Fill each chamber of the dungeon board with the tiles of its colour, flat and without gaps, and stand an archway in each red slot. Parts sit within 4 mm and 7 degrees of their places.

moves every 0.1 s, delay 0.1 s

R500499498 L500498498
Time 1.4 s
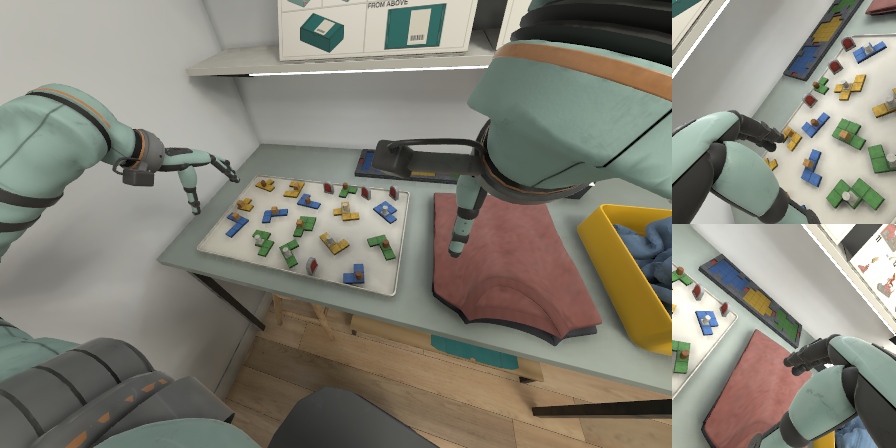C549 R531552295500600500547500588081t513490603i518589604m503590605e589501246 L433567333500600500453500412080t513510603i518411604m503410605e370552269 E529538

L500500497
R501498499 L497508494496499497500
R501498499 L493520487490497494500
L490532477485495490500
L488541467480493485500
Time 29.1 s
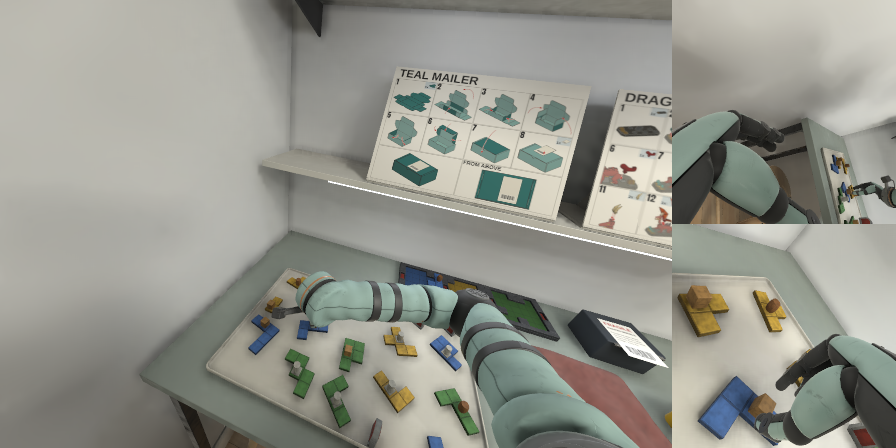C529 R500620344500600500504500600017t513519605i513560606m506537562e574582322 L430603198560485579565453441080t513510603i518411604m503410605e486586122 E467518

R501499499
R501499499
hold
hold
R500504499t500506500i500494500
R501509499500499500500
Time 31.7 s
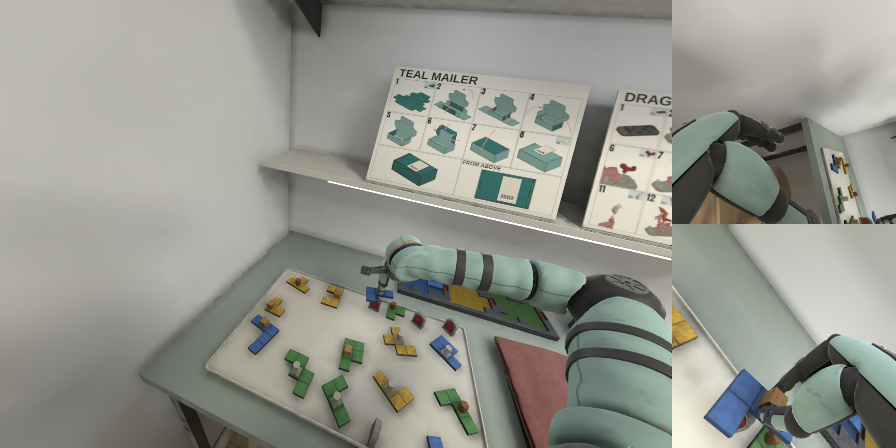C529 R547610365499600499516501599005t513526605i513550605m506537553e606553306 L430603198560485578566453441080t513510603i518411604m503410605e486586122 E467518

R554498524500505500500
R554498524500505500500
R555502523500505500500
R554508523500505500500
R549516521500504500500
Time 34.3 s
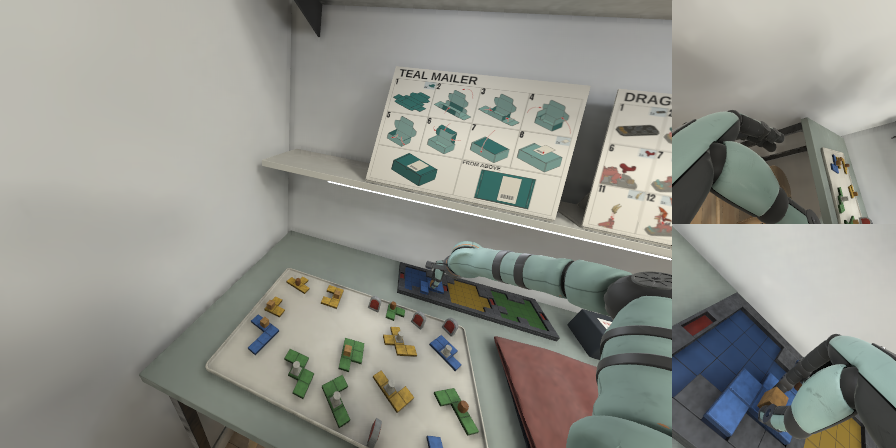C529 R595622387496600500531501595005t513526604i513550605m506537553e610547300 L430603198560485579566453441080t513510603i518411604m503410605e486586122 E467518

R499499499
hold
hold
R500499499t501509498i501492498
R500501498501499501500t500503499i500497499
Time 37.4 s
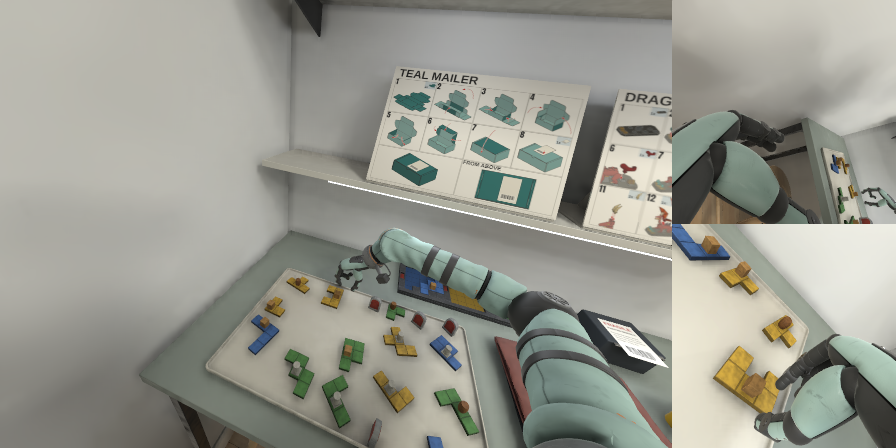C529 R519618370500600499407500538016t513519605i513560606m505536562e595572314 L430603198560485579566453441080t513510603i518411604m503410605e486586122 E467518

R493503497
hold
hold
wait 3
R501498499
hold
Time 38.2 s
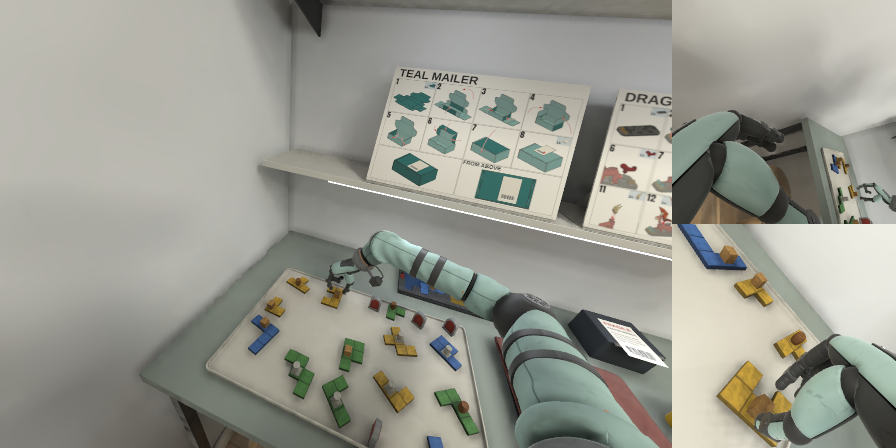C529 R515620369500600500405500530016t513519605i513560606m505536562e592575316 L430603198560485579566453441080t513510603i518411604m503410605e486586122 E467518

hold
hold
R501504499t500505500i500494500
R501509499
R500509499t500505500i500494500
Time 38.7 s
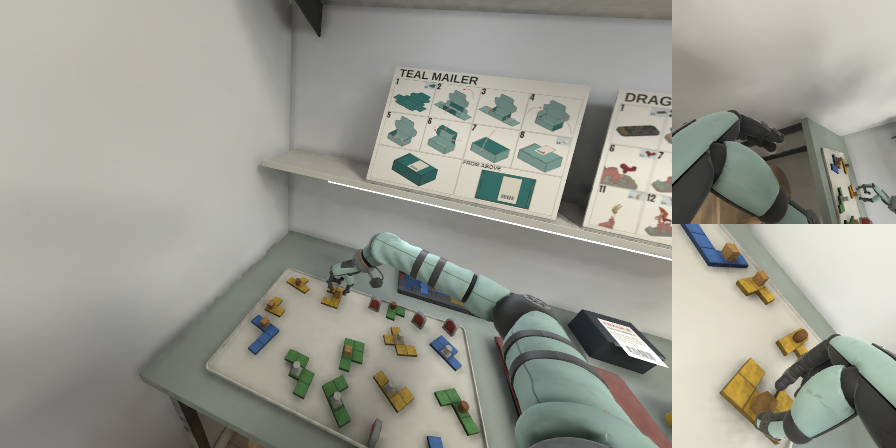C529 R516622369500600500405500530013t513521605i513557606m505536562e592575316 L430603198560485579566453441080t513510603i518411604m503410605e486586122 E467518

R500507499t500505500i500494500
R500503499t500505500i500494500
Rt500505500i501494500
Rt500503499i500496499
R501498499t500507498i501492497m500500499
R504493499500504500500t501511496i502488495m501500497
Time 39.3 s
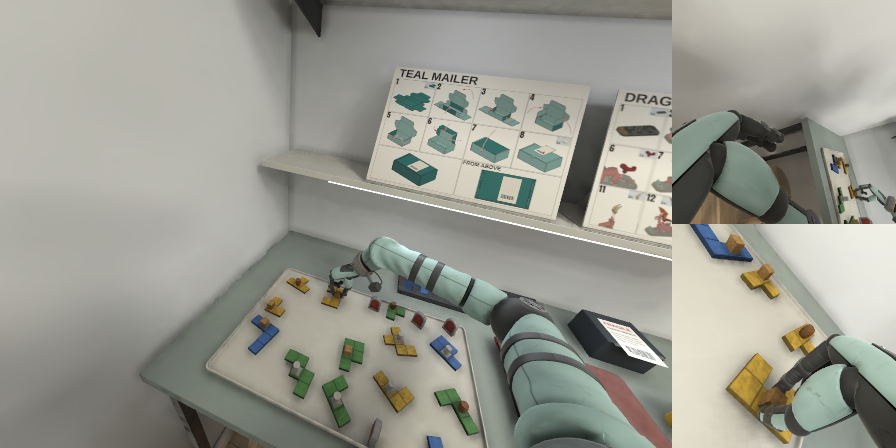C529 R516625369500600500405500530005t513526605i513551606m505536562e592577315 L430603198560485579566453441080t513510603i518411604m503410605e486586122 E467518

R509485500500509500500i502489496
R519474501500517500500m500500497
R527467502500525500500m500500497
R533472503500531500500
R537482504500535500500
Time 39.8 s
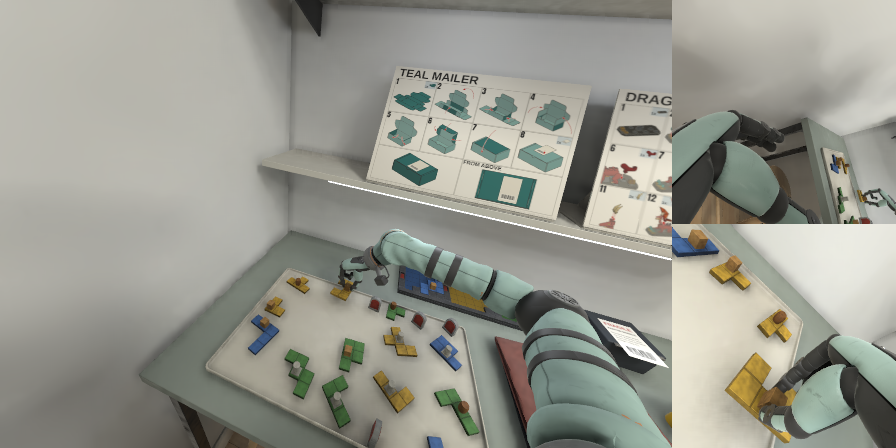C529 R524615370500600500416500554004t513526604i514550605m505537558e599567312 L430603198560485578566453441080t513510603i518411604m503410605e486586122 E467518

R538491504500536500500m500500497
R538496504499536500500
R539498504499537500500
R539498504500537500500m500501498
R539498503500537500500
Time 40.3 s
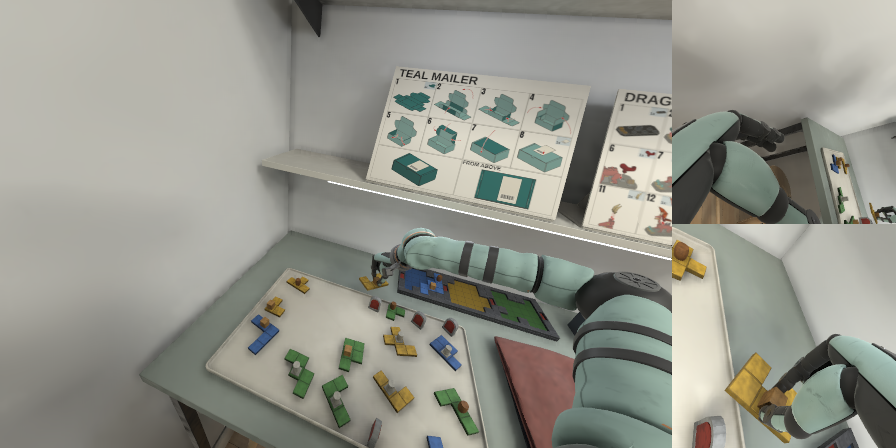C529 R545611373500600499469501595004t513526604i514550605m506537555e607550304 L430603198560485579566453441080t513510603i518411604m503410605e486586122 E467518

R539498503500537500500
R539498504500537499500
R539498504499537499500
R539499504499537500500
R539499503500538500500
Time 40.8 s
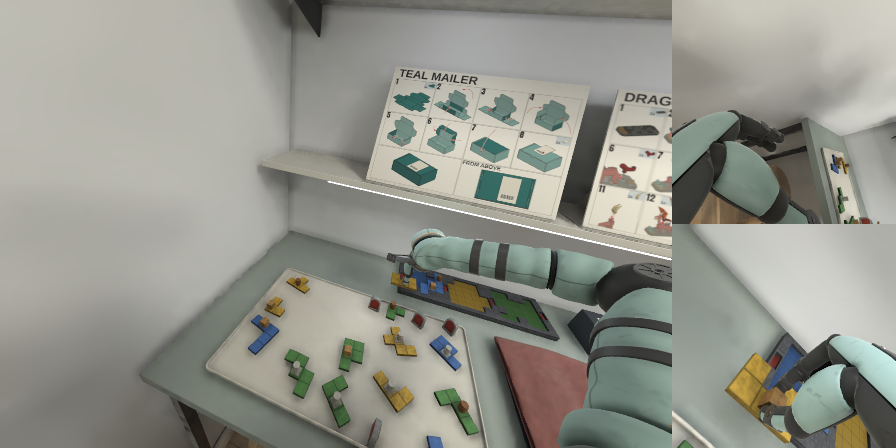C529 R567611376499600499538501592005t513526604i514550605m506538553e608545303 L430603198560485579566453441080t513510603i518411604m503410605e486586122 E467518

R539498503500538499500
R540498503499537499500
R539499503499537500500
R538499504499537500500
R538502503499537500500
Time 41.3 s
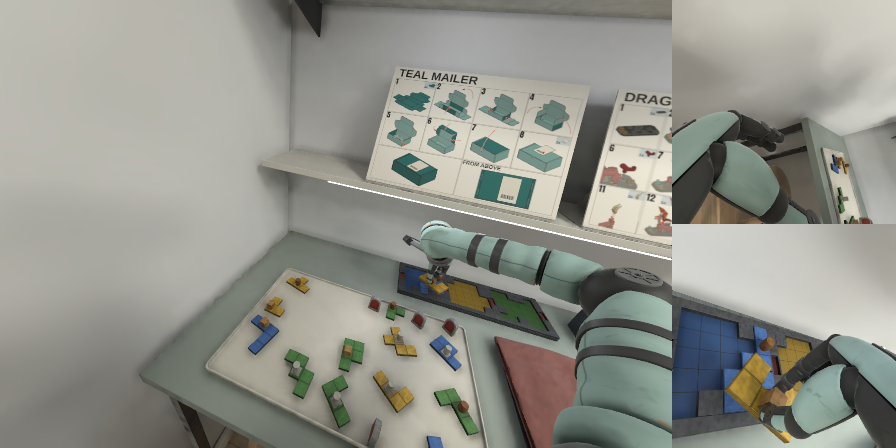C529 R589611379498600500590502544005t513526604i514550605m506538553e607550305 L430603198560485579566453441080t513510603i518411604m503410605e486586122 E467518

R537506503500536500500
R534513503500533500500
R529519502499528500500
R519517501499520500500
R510512499500512500500
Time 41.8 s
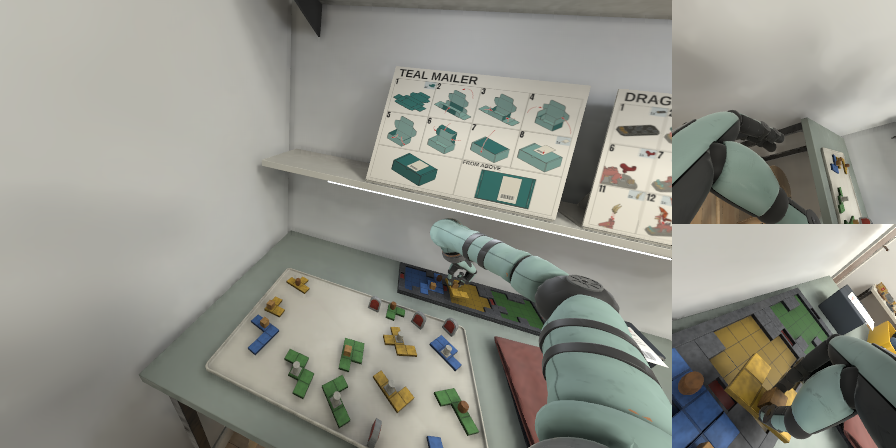C529 R609616381498600500598502481005t513526604i514550605m506538553e600561312 L430603198560485579566453441080t513510603i518411604m503410605e486586122 E467518

R504505498
hold
R499498499500500499500
Rt502511497i501490497m500500499
R499498499500500500500
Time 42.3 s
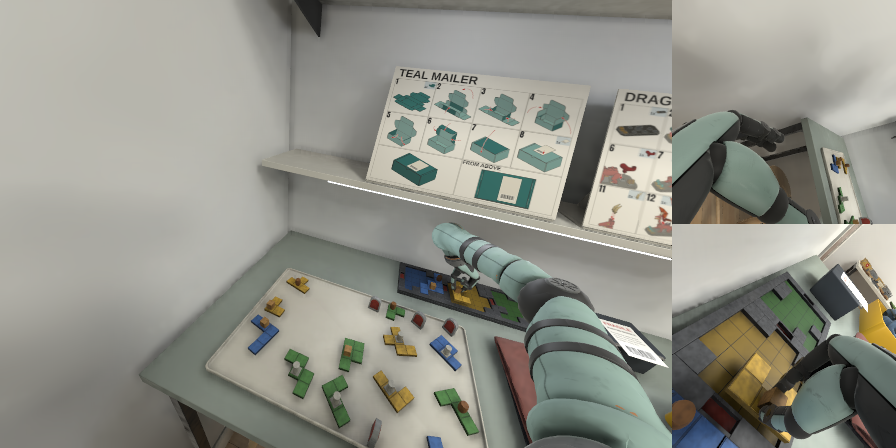C529 R612620381498600500596502471005t513526604i514550605m506538553e597564314 L430603198560485579566453441080t513510603i518411604m503410605e486586122 E467518

hold
R500499499499502499500
R499501500498504497500
R499503500
R499503499
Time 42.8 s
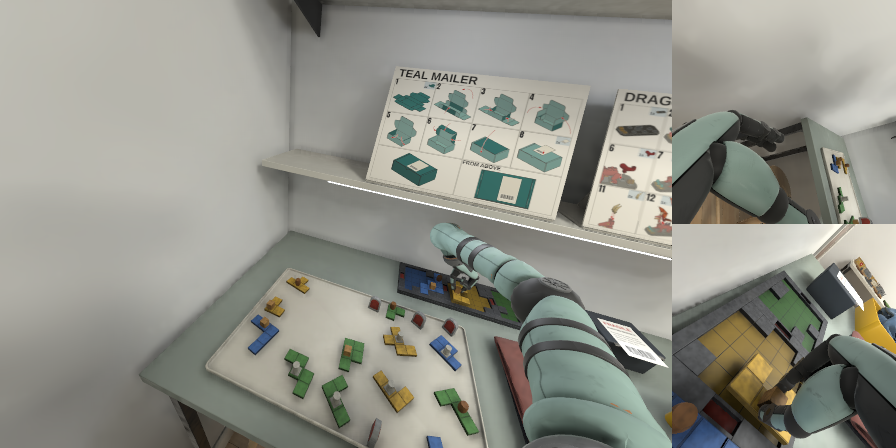C529 R612621381500600499595499468005t514527604i513551606m506538552e594565316 L430603198560485579566453441080t513510603i518411604m503410605e486586122 E467518

R499503497
R498501497500500500500
R498499498
hold
hold
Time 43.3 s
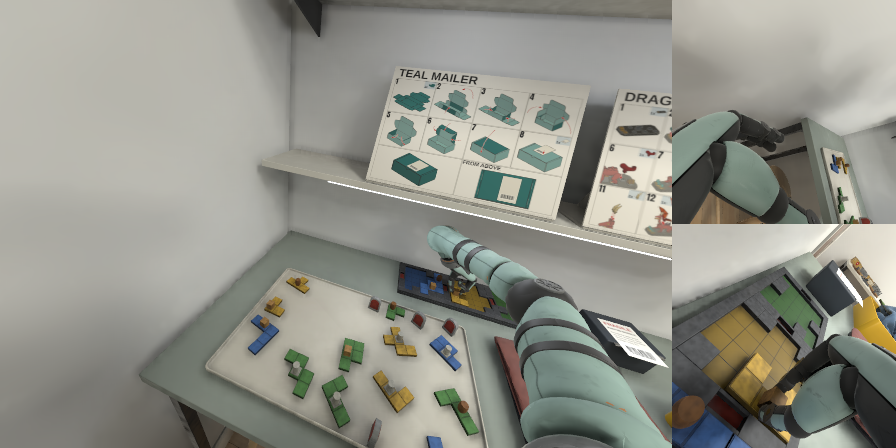C529 R612623381501600498595498467005t513527604i513551606m506538552e594566316 L430603198560485579566453441080t513510603i518411604m503410605e486586122 E467518

hold
hold
R499498498
hold
hold
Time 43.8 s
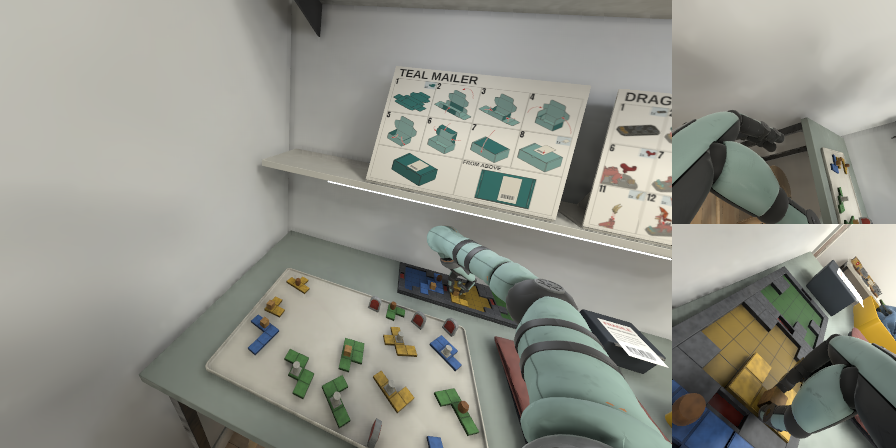C529 R611623381501600498595499468005t513527604i513550606m506538552e594566316 L430603198560485579566453441080t513510603i518411604m503410605e486586122 E467518

hold
R499499499499500500500t501505498i501495498
R499500499499499500500t501500500i500499500
Rt500499500i500501500
Rt500498500i500501500
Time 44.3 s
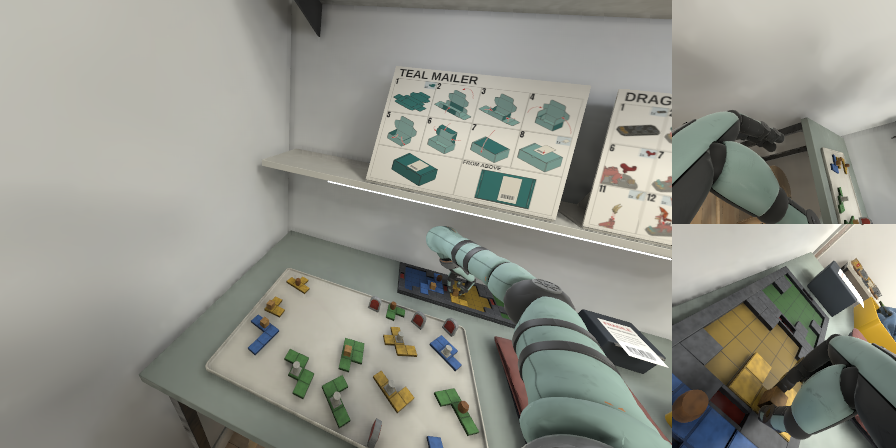C529 R611623381501600497595498468006t513526604i513552606m506538552e594567316 L430603198560485579566453441080t513510603i518411604m503410605e486586122 E467518

Rt500498500i500502500
Rt500497500i499503500
R500496498t500495500i500507499m500499504
R500493498t500496500i500505499m500499503
R499488498m500499506
R498484497500499500500i500501500m500499506
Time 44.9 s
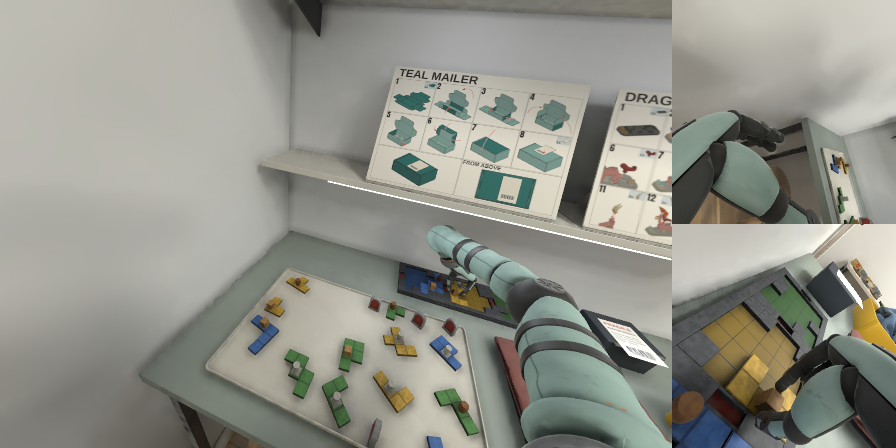C529 R611622381501600497595498468014t513520604i513558605m506537555e594566316 L430603198560485579566453441080t513510603i518411604m503410605e486586122 E467518

R495479491500495501500m500500505
R491477483500489501500m500501504
R485483472501482500500m500500502
R480491463501476500500m500500501
R476496457500473501500
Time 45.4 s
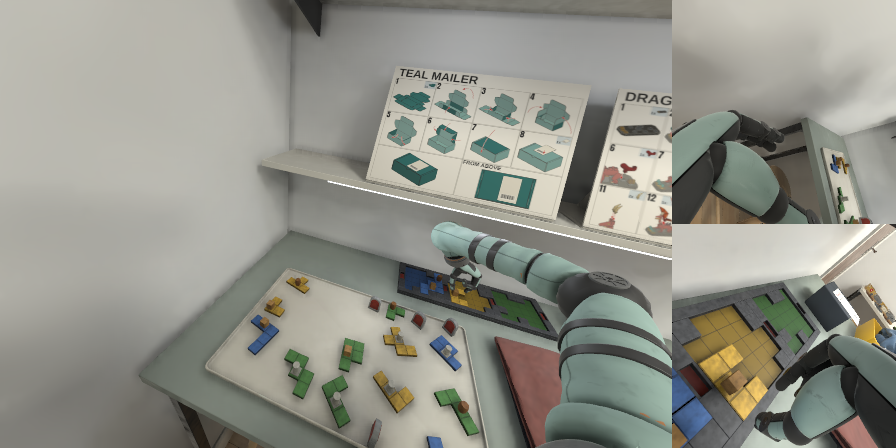C529 R606613372502600499599498490015t513520604i513559605m506536562e604554308 L430603198560485579566453441080t513510603i518411604m503410605e486586122 E467518

R473498454499471501500
R472499454499470501500
R473499453499470501500
R474499453499470502500
R475500456499471502500
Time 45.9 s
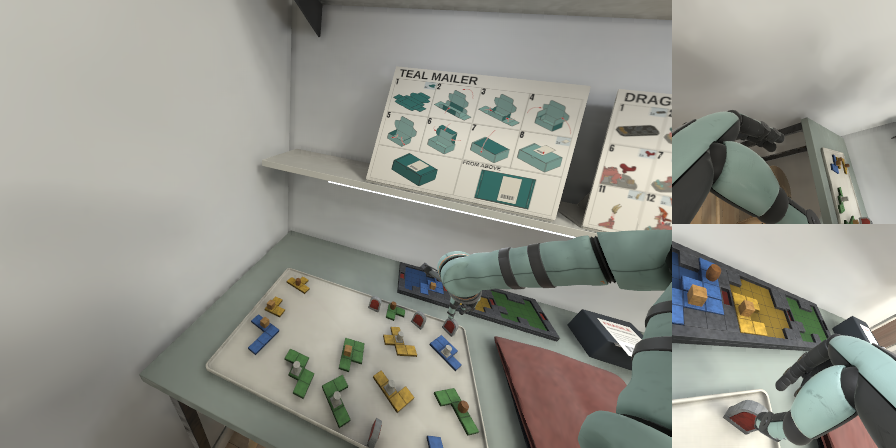C529 R592613348502600501590498544015t513520604i513559605m506536562e605523294 L430603198560485579566453441080t513510603i518411604m503410605e486586122 E467518

R479505462499476502500
R484510470499481502500
R490511482499488501500
R495509492499495501500
R498504496
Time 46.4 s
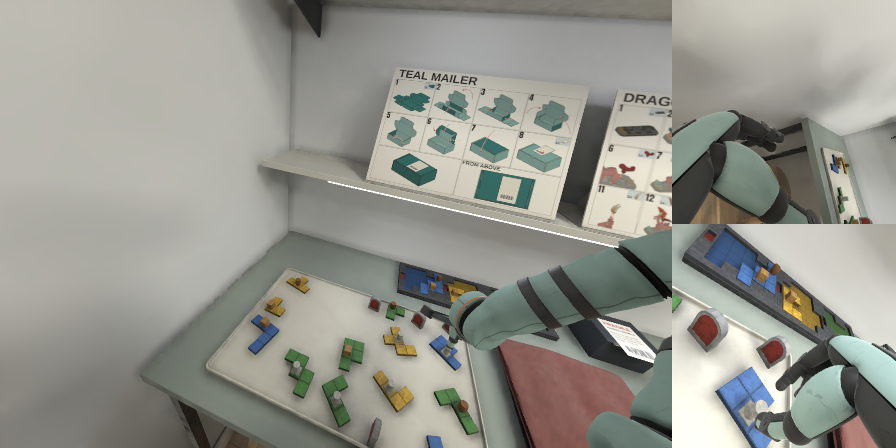C529 R583618332500600500568500573015t513520604i513559605m506536562e602514289 L430603198560485579566453441080t513510603i518411604m503410605e486586123 E467518

R499500498500499500500
hold
hold
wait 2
R500499500
R501499500
